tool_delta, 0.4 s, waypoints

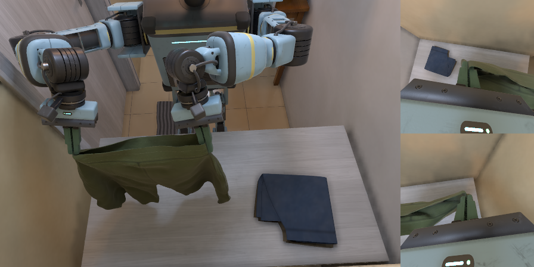R -331 588 271, -17 82 -55, -97 -24 -5, 3. L -2 599 275, 22 81 -54, -97 23 -5, 2. Base. Camera 1153, -3 89 46, 100 3 0

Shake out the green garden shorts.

R537492524502508502501 L536494528498507499498 B500500500
